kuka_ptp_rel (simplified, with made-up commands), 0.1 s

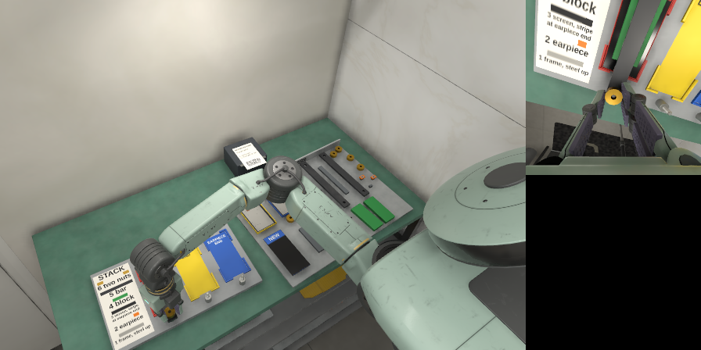R joints -6 103 -88 99 -77 90 87, 514 428 66, 0 0 -100, 30 -96 0, 26. Torso joints 588. Base. Camera 62 479 1021, 56 -39 -73, -53 -84 4

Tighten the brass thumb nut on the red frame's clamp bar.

PTP_REL {A1 0.01, A2 0.91, A3 -0.80, A4 -0.03, A5 0.82, A6 -0.94, A7 11.82}
GRIP(23.8)
